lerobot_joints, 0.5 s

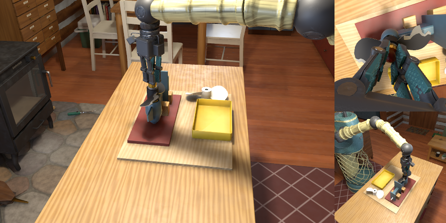R joints 115 -4 -58 56 53 -82 8, 923 -521 216, 0 1 -100, -77 -64 -1, 15. Torso joints 599. Camera 1005 481 720, -11 -83 -54, -99 14 -2
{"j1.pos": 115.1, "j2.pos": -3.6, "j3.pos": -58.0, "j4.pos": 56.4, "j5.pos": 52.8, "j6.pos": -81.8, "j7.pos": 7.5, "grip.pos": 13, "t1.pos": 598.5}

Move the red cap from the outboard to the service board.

{"j1.pos": 116.4, "j2.pos": -4.1, "j3.pos": -58.9, "j4.pos": 52.5, "j5.pos": 52.2, "j6.pos": -85.8, "j7.pos": 19.2, "grip.pos": 0, "t1.pos": 598.5}
